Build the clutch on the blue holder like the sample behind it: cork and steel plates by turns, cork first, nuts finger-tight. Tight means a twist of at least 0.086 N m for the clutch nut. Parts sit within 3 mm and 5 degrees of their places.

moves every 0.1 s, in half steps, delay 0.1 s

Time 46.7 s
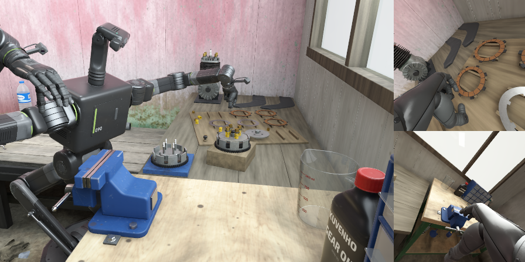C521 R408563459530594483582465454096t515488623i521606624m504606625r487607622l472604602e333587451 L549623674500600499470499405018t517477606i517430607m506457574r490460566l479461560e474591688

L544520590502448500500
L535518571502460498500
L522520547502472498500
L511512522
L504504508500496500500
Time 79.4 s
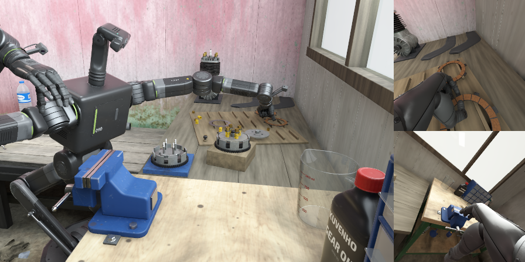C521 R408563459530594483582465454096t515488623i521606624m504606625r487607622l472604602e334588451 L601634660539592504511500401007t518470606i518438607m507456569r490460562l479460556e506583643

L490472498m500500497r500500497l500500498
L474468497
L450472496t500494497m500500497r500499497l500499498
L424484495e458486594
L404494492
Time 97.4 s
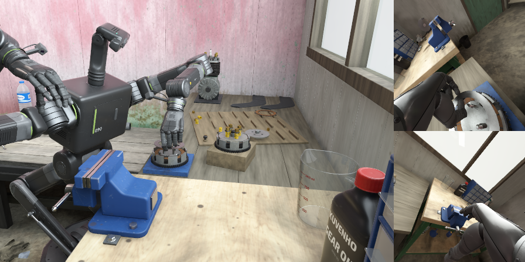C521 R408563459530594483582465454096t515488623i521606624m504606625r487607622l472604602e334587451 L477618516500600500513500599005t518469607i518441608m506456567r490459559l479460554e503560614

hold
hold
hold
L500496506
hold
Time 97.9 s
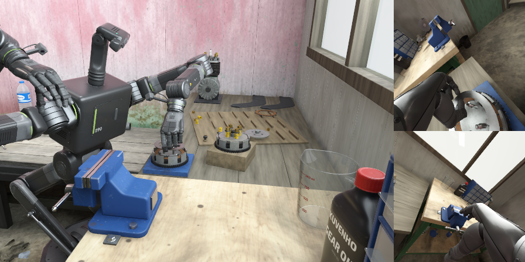C521 R408563459530594483582465454096t515488623i521606624m504606625r487607622l472604602e334587451 L477618516500600500513500599005t518469607i518441608m506456567r490459559l479460554e503560615

hold
hold
L498506502500504496500
L496514500498508494500
L496522500498508494500
L498524500
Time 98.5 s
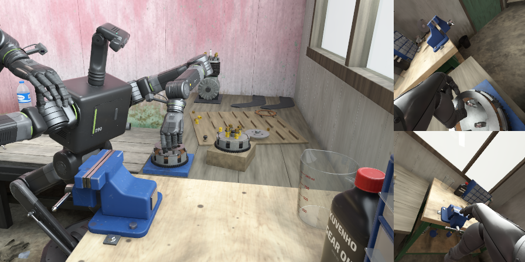C521 R408563459530594483582465454096t515488623i521606624m504606625r487607622l472604602e334587451 L476620516502600499516501599005t518469607i518441608m506456567r490459559l479460554e504561614

L498524502
L498518502
Lt499497496i500503499
L500502502
hold
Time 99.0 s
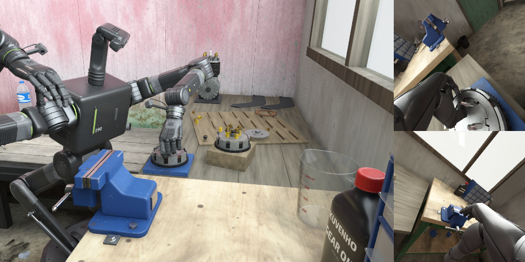C521 R408563459530594483582465454096t515488623i521606624m504606625r487607622l472604602e334587451 L476625516503600499517501599005t518468607i518440608m506456567r490459559l479460554e504563613

hold
hold
L500496504t500499499i500502500
L500494504t500500501i500501500
Lt500501500i500499500
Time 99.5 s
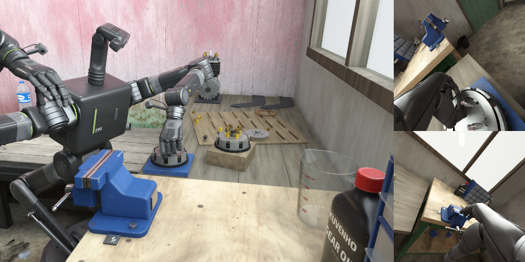C521 R408563459530594483582465454096t515488623i521606624m504606625r487607622l472604602e334587451 L476625516503600499517501599005t518468606i518440608m506456567r490459559l479460554e504563613

Lt500502500i500498500
L498496504t500503499i500497500
L498492504t500503500i500497500
L498476502t499508501i499492499m500500503r500500502l500500502e494484502
L500458502t499508501m500500505l500501503
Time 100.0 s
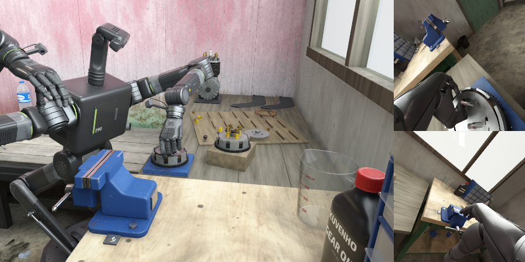C521 R408563459530594483582465454096t515488623i521606624m504606625r487607622l472604602e334587451 L476624516503600499517501599011t518472607i518436608m506456567r490459559l479460554e504562614

L500446502t499504499m500500505l500502503
L500446504t500499499m500500504r500500502l500501503
L500462502r500500502
L498484502t500498500r500500502
Lm500500501r500500502l501500501
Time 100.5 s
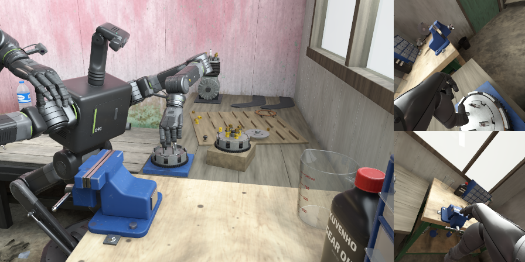C521 R408563459530594483582465454096t515488623i521606624m504606625r487607622l472604602e333587451 L477613516503600499517501599018t517477606i517430608m506457574r490459563l478461558e503558615

Lr500500502
hold
L509496516500494498500
L524494537500482500500r500501501
L539494562500468500500e491480568
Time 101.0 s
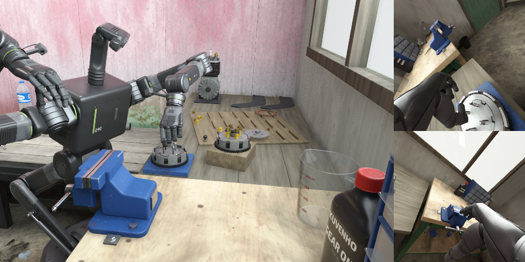C521 R408563459530594483582465454096t515488623i521606624m504606625r487607622l472604602e334587451 L478613517504600499514501599017t517476606i517430608m506457574r490459565l479461559e503558616

L552498584500456500500e486480587
L558502598500450500500e482488599
L562504599500448502500e482500599
L562504599500448502500e480510595
L562502597500448502500e476512591
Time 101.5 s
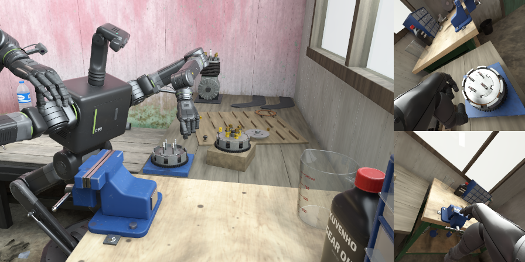C521 R408563459530594483582465454096t515488623i521606624m504606625r487607622l472604602e334587451 L493614541503600500471501596017t517476606i517430608m506457574r490460566l479461559e498556642

L562506599500448502500e474520589
L565504601500446502500e472524585
L563504601500446502500
L562504599498448502500
L562506599498448502500e475556569
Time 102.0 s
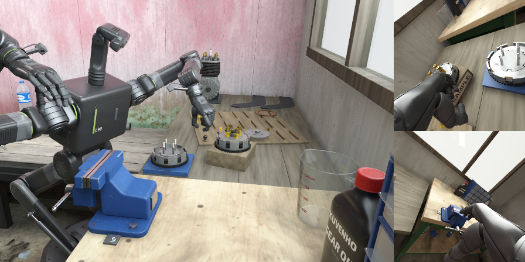C521 R408563459530594483582465454096t515488623i521606624m504606625r487607622l472604602e334588451 L509615565501600499432501573017t517476606i517430608m506457574r490460566l479461559e492564663

L565506601498448502500
L565506601498448502500
L565504601498446502500
L564506599498446502500
L562506599498448500500
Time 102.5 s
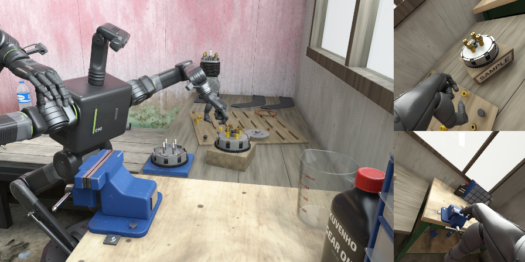C521 R408563459530594483582465454096t515488623i521606624m504606625r487607622l472604602e334588451 L525617590499600496406501535017t517476606i517430608m506457574r490460566l479461559e484577678

L562506599496448500500
L562506599496448500500
L562506599494448500500
L562506599494448500500
L562506599494448498500
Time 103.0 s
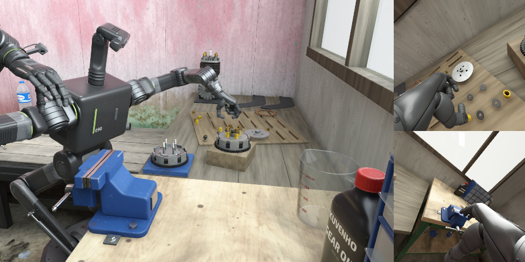C521 R408563459530594483582465454096t515488623i521606624m504606625r487607622l472604602e334588451 L539619612501600491400500495017t517476606i517430608m506457574r490460566l479461559e478585684

L562506599494448496500
L562508599494446496500
L560508597492446496500
L560508597492448494500
L560508599492448492500
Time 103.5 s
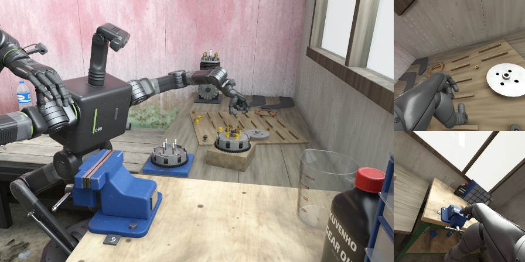C521 R408563459530594483582465454096t515488623i521606624m504606625r487607622l472604602e334588451 L556621639509599486415500448017t517476606i517430608m506457574r490460566l479461559e475589687

L560508597492448490500
L558508596491448488500
L560508595493448488500
L560508597493446486500e521486485
L560510595495446486500e525480481
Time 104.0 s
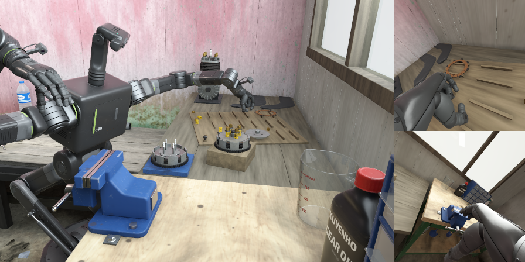C521 R408562459530594483582465454096t515488623i521606624m504606625r487607622l472604602e333588451 L572624663524596486446501416017t517476606i517430608m506457574r490460566l479461559e477588686

L560510595495448486500e531478475
L560510595497448486500e541478466
L560508595499448484500e548478454
L558508590499448484500e556478443
L554506582499452486500
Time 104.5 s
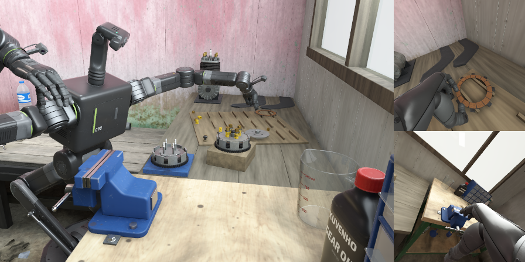C521 R408563459530594483582465454096t515488623i521606624m504606625r487607622l472604602e333587451 L588627688539592497489502401017t517476606i517430608m506457574r490460566l479461559e487583676

L547506568501460488500
L536510550504470492500
L523510533502480494500
L511506516
L502500504
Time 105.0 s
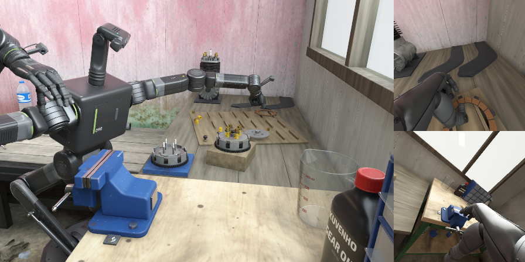C521 R408563459530594483582465454096t515488623i521606624m504606625r487607622l472604602e334588451 L596630700544589508513502401017t517476606i517430608m506457574r490460566l479461559e499585660

hold
hold
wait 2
L498496498
L498496496
hold
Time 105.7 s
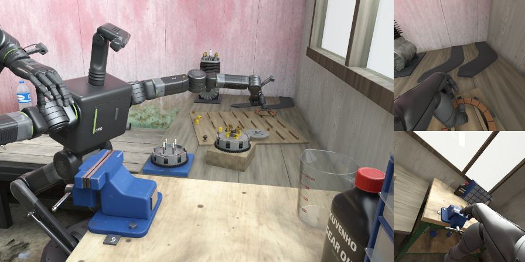C521 R408563459530594483582465454096t515488623i521606624m504606625r487607622l472604602e334588451 L596630700544589508512502401017t517476606i517430608m506457574r490460566l479461559e499585660

hold
hold
L498508502
L496520504
L496526504
L498522502
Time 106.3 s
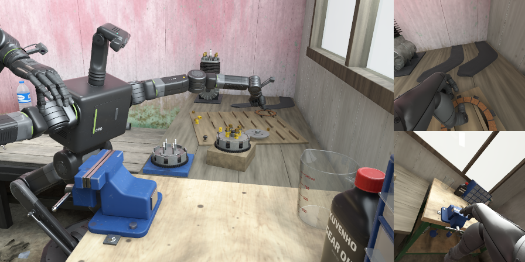C521 R408563459530594483582465454096t515488623i521606624m504606625r487607622l472604602e334588451 L596632700544589508512503401017t517476606i517430608m506457574r490460566l479461559e499586660

L498512500
hold
hold
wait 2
Lt500497500i500503500
Lt501495500i501505500
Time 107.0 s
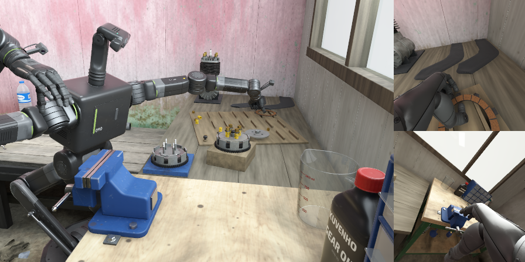C521 R408563459530594483582465454096t515488623i521606624m504606625r487607622l472604602e334588451 L596635700544589508513502401017t517476606i517430608m506457574r490460566l479461559e499587660

hold
Li500505500
Li500505500
Lt500499500i501505500
Lt499501500i500501500
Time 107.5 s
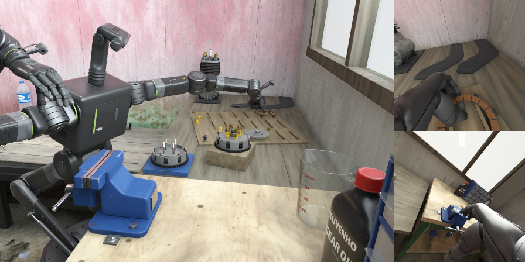C521 R408563459530594483582465454096t515488623i521606624m504606625r487607622l472604602e334588451 L596635700544589508513502401009t518471607i518438608m506457574r490460566l479461559e499587660

Lt499499499i500502499m500500499r500500499
Lt500496498i500503498m500500497r500500497l500499498
Lt501494497i501505497l501500497
Lm500500497r500500497l501500497
L498490500t500494498i501507498m500500497r500500497l501499497
L498482498t500495498i501506498m500500497r500500497l500500498
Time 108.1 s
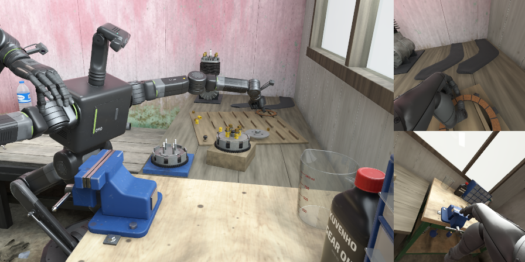C521 R408563459530594483582465454096t515488623i521606624m504606625r487607622l472604602e334588451 L596635700544589508512503401007t518470606i518438607m506457570r490460562l479461556e499587660

L498478498t500497499i501505499m500500497r500500497l500500498
L496476498t500496498m500500497r500499497l500500498
L492470492t500498499i500503499m500500497l500499498
L485466481t500498498m500499498l500499499
L468476457m500499500r500499500l500499500
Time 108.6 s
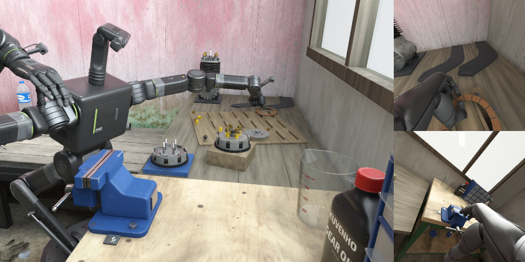C521 R408563459530594483582465454096t515488623i521606624m504606625r487607622l472604602e334588451 L595629699544589508513502401007t518470607i518439608m506456566r490459558l479460553e497584663

L453488436
L440494421l500500501
L436496411t500497498i501503499
L434498407500500500500i501504499m500500499r499499499l500499500
L434498407t500496498i501505498m500500498l500499499
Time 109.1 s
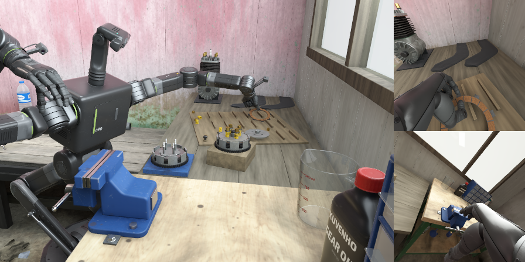C521 R408562459530594483582465454096t515488623i521606624m504606625r487607622l472604602e334588451 L581627681545589509513503401007t518468606i518437608m506456566r490458558l478459553e488584675

L437500399i501507497r500499498l500499498
L440502403t500498499i501507496m500500498r500499498e496496506
L444512412t499500500i501505498e502494498
L453522424m500500501r500500501l501500500
L470534453t499499501i501505499l501501501
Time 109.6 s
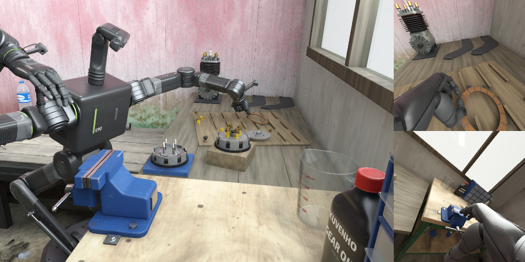C521 R408563459530594483582465454096t515488623i521606624m504606625r487607622l472604602e334588451 L567629659545589508513503401002t518466605i519443606m506456564r490457556l478458551e486584677

L485538479t500497499i500504499m500500501
L496528494497500512500t500500502i500499502m500501509r500502508l501502507
L500512498497500514500t500497502i500502502m500501510r500502509l500502507
L500500500t499497502i500503502
Lt499496500r500500502l500500502
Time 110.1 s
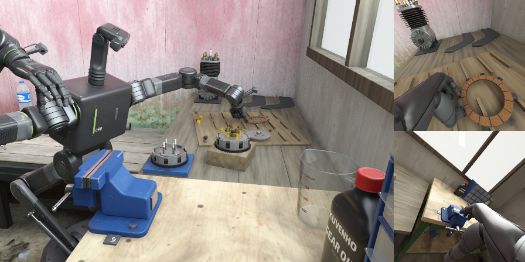C521 R408563459530594483582465454096t515488623i521606624m504606625r487607622l472604602e334588451 L565635656539592507513502401000t518464606i519445608m506457573r490460565l479461558e488584675

Lt500496500i500503500
L500486500500502502500t500505500i499492500
L504468502498502504500t500511500i498486499
L510462506498506510500t500514499i498484499
L519472511497514520500t500511500
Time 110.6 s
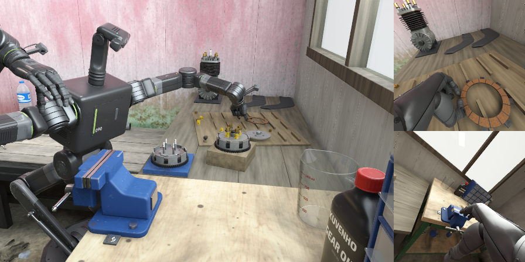C521 R408563459530594483582465454096t515488623i521606624m504606625r487607622l472604602e334588451 L566631656536593506511502401010t517470606i518435607m506457575r490460566l479461559e488583675

L527484515497518526500
L531488515497522528500
L533488517499524528500
L535488518503526528500
L539488518505528520500
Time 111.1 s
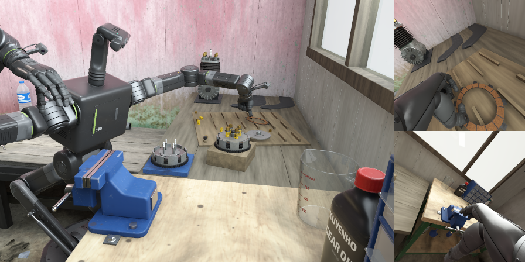C521 R408563459530594483582465454096t515488623i521606624m504606625r487607622l472604602e334588451 L573628660513599500491501400018t517476606i517430607m506457575r490460566l479461559e493580669

L541490520507530512500
L539490522506532500500
L533492521506530490500
L525496517503524486500
L517502511501518486500
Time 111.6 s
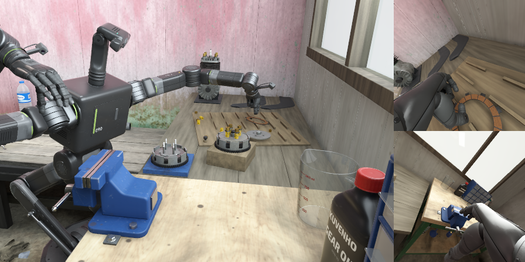C521 R408563459530594483582465454096t515488623i521606624m504606625r487607622l472604602e334588451 L581627664512599502469505405018t517476606i517430607m506457575r490460566l479461559e493580668

L510506508502512490500
hold
hold
hold
L500502498498500510500e509488486
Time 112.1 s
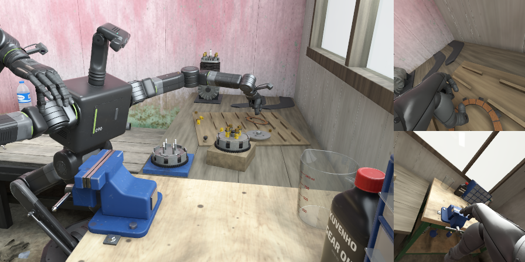C521 R408563459530594483582465454096t515488623i521606624m504606625r487607622l472604602e334588451 L584628666518598502463508408018t517476606i517430607m506457575r490460566l479461559e491582671

L500508500499500520500
L502512500497500530500
L502518500498500536500
L502516500498500536500
L502516500497502530500
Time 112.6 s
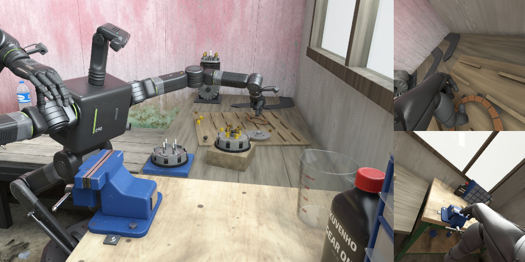C521 R408563459530594483582465454096t515488623i521606624m504606625r487607622l472604602e334588451 L583632665493600500462497408018t517476606i517430607m506457575r490460566l479461559e499580659

L500520500499502518500
L498524500500500508500
L498518500
L498506500
hold
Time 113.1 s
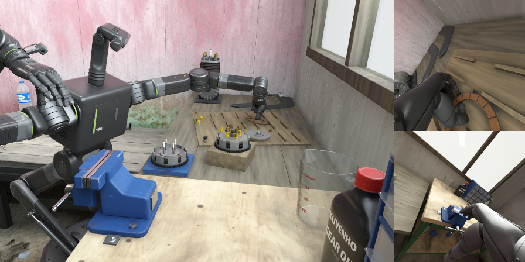C521 R408563459530594483582465454096t515488623i521606624m504606625r487607622l472604602e334588451 L583636665484599499462493408018t517476606i517430607m506457575r490460566l479461559e502582654

hold
Lt500497500i500502500
Lt500495500i500505500
hold
Lt500497500i500505500
Lt500498500i500505500
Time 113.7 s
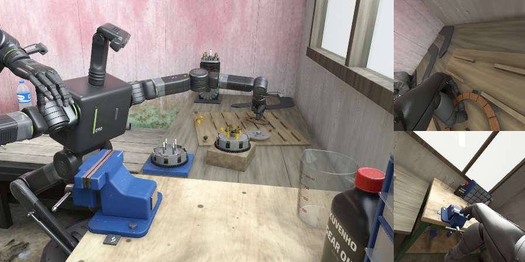C521 R408563459530594483582465454096t515488623i521606624m504606625r487607622l472604602e334588451 L583636665484599499462493408011t517472606i518435608m506457575r490460566l479461559e502582654

Lt500498500i501505500
Lt500498500i500502500
Lt500500499i500501499m500500499
Lt500498498i500503498m500500497r500500498l500500498
Lt500496497i501505497r500500497l501500497
L498496500m500500497r500500497
L498490500t500495498i501506498m500500497r500500497l501499497
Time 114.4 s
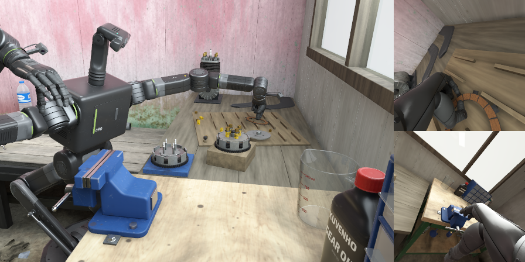C521 R408563459530594483582465454096t515488623i521606624m504606625r487607622l472604602e334588451 L583636665484599499462493408007t518469606i518438607m506457571r490460563l479461557e502582654

L498482502i501507498m500500497r500500497
L498478502m500500497r500500497l500500498
L498474500i501506498m500500497r500500497l500500498
L498462498t501498499i501504499m500500497
L496448494498502500500
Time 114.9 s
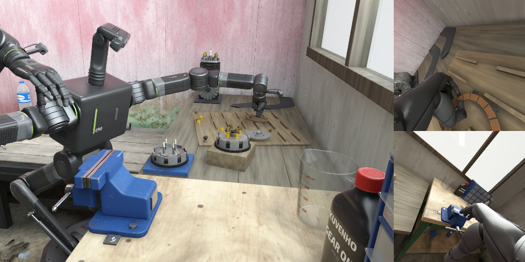C521 R408563459530594483582465454096t515488623i521606624m504606625r487607622l472604602e334588451 L583631665484599499462493408006t518469607i518439608m506456566r490460559l479460553e502580654

L477446469500508498500t500498498i501504498m500499500r499498500l500499500
L457450438500516496500e468468551
L440462417500522494500
L434472407500526494500
L432480401500528496500
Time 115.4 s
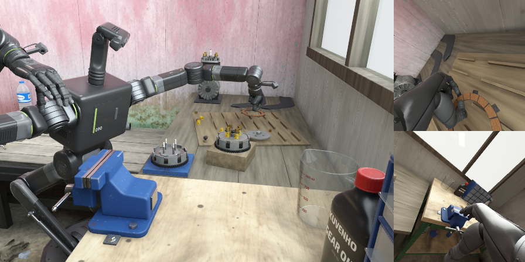C521 R408563459530594483582465454096t515488623i521606624m504606625r487607622l472604602e333587451 L573621651488599501449495414007t518469607i518439608m506456566r490458559l478459553e495575664

L431482399498528496500
L432480401498526496500e487492515
L432480401498526496500e490484506
L432480401498526496500
L432482401496526496500
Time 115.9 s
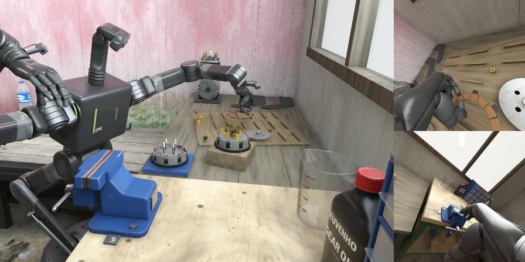C521 R408563459530594483582465454096t515488623i521606624m504606625r487607622l472604602e334588451 L557616626493600503431498428007t518469607i518439608m506456566r490458559l478459553e492573667

L432482401496528496500
L432482401498528498500
L432482401498526498500e513474469
L432482401496526498500e514472463
L434484403496526498500e514470459
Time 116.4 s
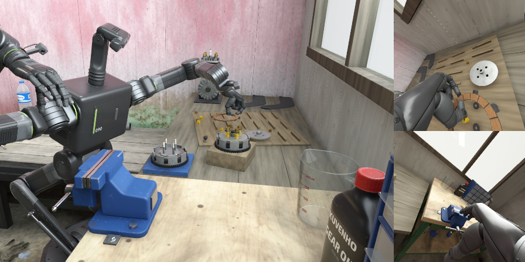C521 R408563459530594483582465454096t515488623i521606624m504606625r487607622l472604602e334588451 L541612601498600502416499445007t518469607i518439608m506456566r490458559l478459553e495569662

L434484403498528498500e518472451
L434484403498528498500e517468441
L434484403498526498500e517468437
L432486403496526500500e515470435
L432486403498526500500e513468429
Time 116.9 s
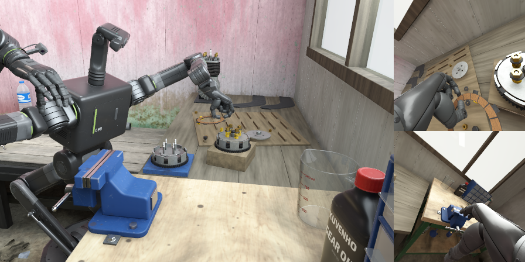C521 R408563459530594483582465454096t515488623i521606624m504606625r487607622l472604602e334588451 L526609579500600501407500464007t518469607i518439608m506456566r490458559l478459553e498562651

L434486405498526500500e511470423
L436486403498528500500e507470422
L434488403498528500500
L434488405498526500500
L434488407498526500500
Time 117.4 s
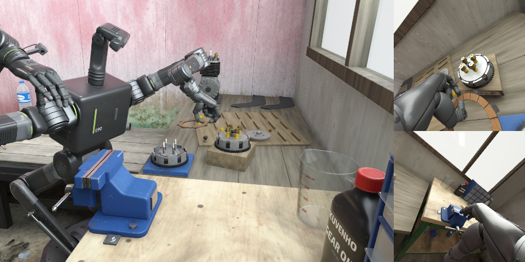C521 R408563459530594483582465454096t515488623i521606624m504606625r487607622l472604602e334588451 L508606552500600500401500489007t518469607i518439608m506456566r490458559l478459553e500554626

L436486405500526500500e492482412
L436486405500528502500e484480411
L436494409500526502500e482484417
L451524430498520500500
L470558457498512500500
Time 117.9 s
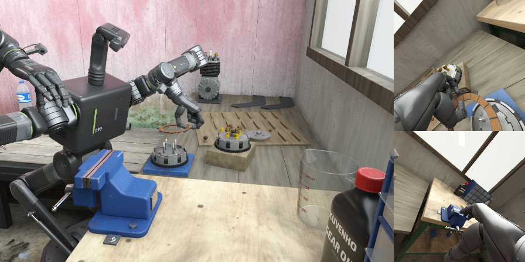C521 R408563459530594483582465454096t515488623i521606624m504606625r487607622l472604602e334587451 L492606529500600501401500510007t518469607i518439608m506456566r490458559l478459553e497551605

L487568483498506500500
L496556496
L498530502
hold
hold
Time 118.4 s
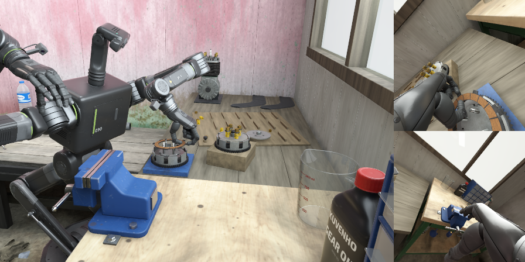C521 R408563459530594483582465454096t515488623i521606624m504606625r487607622l472604602e334587451 L491617526500600500401500513007t518469607i518439608m506456566r490458559l478459553e499556601

hold
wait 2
L500498504
L500498506
hold
hold
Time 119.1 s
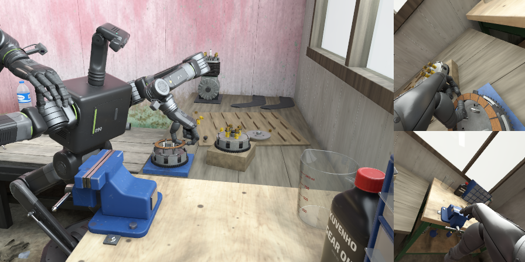C521 R408563459530594483582465454096t515488623i521606624m504606625r487607622l472604602e334587451 L491617527500600500401500513007t518469607i518439608m506456566r490458559l478459553e499556601

hold
L498508502506500498500
L498518500510500496500
L496526500510500496500
L498526500506500496500
L498524502504500498500
